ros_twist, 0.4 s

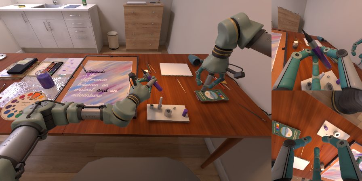R 531 -313 954, 0 0 -100, 5 100 0, 34, tips 0 -25 146, 22 13 147, -22 13 147. L 582 -72 948, 86 -51 -3, -30 -55 78, 10, tips 0 20 146, 5 -8 143, -6 -8 142. Base. Head 0 42. Camera 110 -1 1309, 74 0 -67, 0 -100 0

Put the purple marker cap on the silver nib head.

right_twist: {linear: {x: -0.031, y: 0.075, z: -0.161}, angular: {x: 0.00, y: 0.00, z: 0.00}}
right_gripper: {position: 0.034}
right_thumb: {thumb_x: 0.000, thumb_y: 0.000, thumb_z: 0.000}
right_index: {index_x: 0.000, index_y: 0.000, index_z: 0.000}
right_middle: {middle_x: 0.000, middle_y: 0.000, middle_z: 0.000}
left_twist: {linear: {x: -0.100, y: -0.154, z: -0.074}, angular: {x: 1.01, y: -0.99, z: -0.86}}
left_gripper: {position: 0.000}
left_thumb: {thumb_x: 0.000, thumb_y: 0.000, thumb_z: 0.000}
left_index: {index_x: 0.000, index_y: 0.000, index_z: 0.000}
left_middle: {middle_x: 0.000, middle_y: 0.000, middle_z: 0.000}
cmd_vel: {linear: {x: 0.000, y: 0.000}, angular: {z: 0.000}}
head: {pan: 0.00, tilt: 0.00}
